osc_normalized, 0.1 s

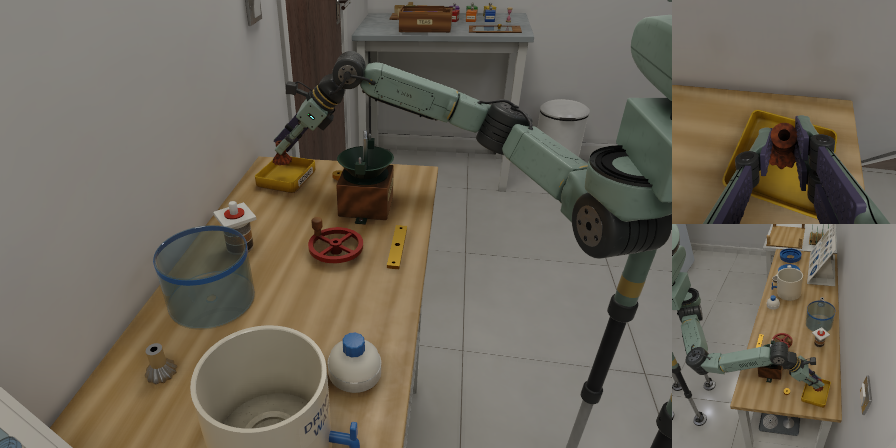R 875 -371 95, 68 0 -73, 1 -100 0, 22. Base. Camera 573 771 623, 13 -83 -55, -99 -13 -5

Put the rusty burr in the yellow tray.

[0.000, 0.000, -0.050, 0.000, 0.000, 0.000, 0.77, 0.000, 0.000, 0.000]
